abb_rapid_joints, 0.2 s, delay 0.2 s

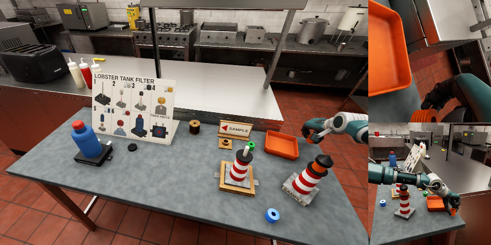R joints 82 58 -98 47 97 -33 -35, 674 -563 870, 10 -38 -92, 96 27 -1, 26, tips 15 26 124, 24 67 125, 6 67 125, -10 40 59, -21 40 54. Torso joints 666. Base. Camera 140 -3 1397, 77 3 -64, 3 -100 0
MoveAbsJ [81.9,58.1,-98.3,47.0,96.8,-33.3,-35.1], vmax, fine, tool0;
g_MoveTo 26.0;
Set_thumb [14.9,26.2,124.2];
Set_index [24.0,67.1,125.4];
Set_middle [6.1,67.3,124.8];
Set_ring [-9.9,40.2,59.4];
Set_little [-21.3,39.9,53.9];
Set_torso [665.6];
Set_base [0.0,0.0,0.0];

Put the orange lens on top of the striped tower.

MoveAbsJ [93.0,67.3,-98.7,64.7,96.7,-42.3,-40.5], vmax, fine, tool0;
g_MoveTo 11.0;
Set_thumb [16.1,42.3,120.0];
Set_index [22.9,59.7,123.4];
Set_middle [6.0,59.1,122.1];
Set_ring [-9.9,41.2,57.4];
Set_little [-21.3,40.9,51.9];
Set_torso [663.3];
